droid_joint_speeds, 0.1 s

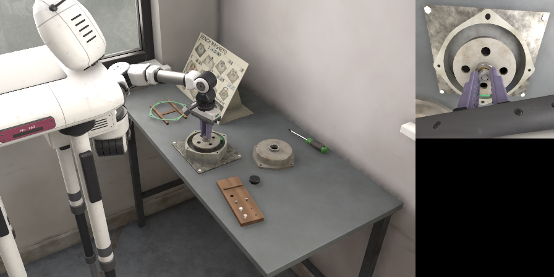R joints -66 97 77 126 77 97 104, 619 18 84, 0 0 -100, -27 96 0, 18. Torso joints 578. Base. Camera -118 -1211 1065, 42 70 -57, 85 -52 0

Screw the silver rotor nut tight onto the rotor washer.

[-0.03, 0.03, 0.00, 0.03, 0.00, -0.06, 2.04, 1.00, -0.001, 0.000, 0.000, 0.00]
